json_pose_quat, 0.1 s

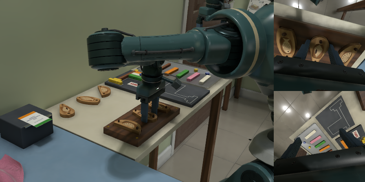R 412 -64 1060, 0 0 -100, 0 100 0, 110. L 283 293 858, 1 0 -100, -43 90 0, 52. Base. Camera -534 848 1384, 78 -48 -41, -51 -86 4
{"right": {"position": [0.412, -0.064, 1.060], "rotation": [0.000, 0.000, -1.000, 0.000], "gripper": 0.110}, "left": {"position": [0.283, 0.293, 0.858], "rotation": [0.005, -0.219, 0.976, -0.001], "gripper": 0.052}, "base": [0.000, 0.000, 0.000]}

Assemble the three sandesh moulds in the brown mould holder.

{"right": {"position": [0.412, -0.064, 1.061]}, "left": {"gripper": 0.067}}
